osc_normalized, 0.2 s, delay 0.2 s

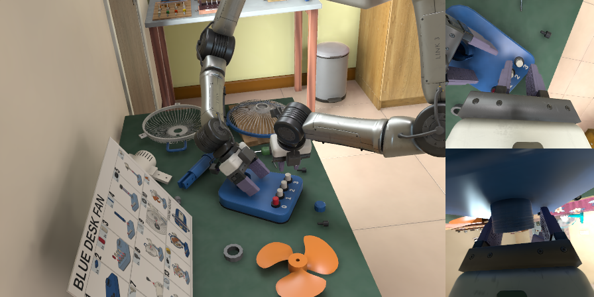R 301 8 55, -35 61 -71, -87 -49 0, 70. L 228 49 102, -19 -32 -93, -86 51 0, 28. Base. Camera 898 770 812, -45 -70 -55, -80 59 -9

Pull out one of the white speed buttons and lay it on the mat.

[0.000, 0.000, -0.006, 0.000, 0.000, 0.000, -0.48, -0.021, -0.030, -0.101, 0.000, 0.000, 0.000, 0.41, 0.000, 0.000, 0.000]
